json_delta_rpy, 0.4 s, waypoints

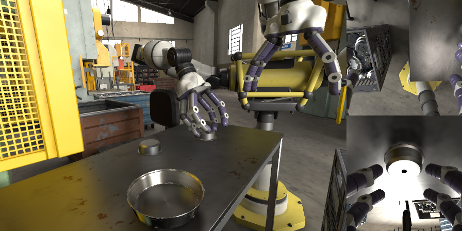R 609 -342 51, 29 43 -86, -83 55 0, 85, tips 29 -55 235, 29 56 235, -29 56 235, -29 -56 235. L 668 -98 215, 0 0 -100, -49 -87 0, 202, tips 29 117 235, 29 -117 235, -29 -117 235, -29 117 235. Camera 1321 -304 257, -94 -25 -22, -25 97 -3

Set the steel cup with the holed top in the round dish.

{"right": {"position": {"x": 1.0, "y": 0.0, "z": -3.0}, "grip": 0.27, "thumb": {"thumb_x": 0.0, "thumb_y": 12.2, "thumb_z": -0.9}, "index": {"index_x": 0.0, "index_y": -12.0, "index_z": 0.0}, "middle": {"middle_x": 0.0, "middle_y": -13.0, "middle_z": -1.0}, "ring": {"ring_x": 0.0, "ring_y": 13.0, "ring_z": -1.0}}, "left": {"position": {"x": 0.0, "y": -0.1, "z": -0.1}}}
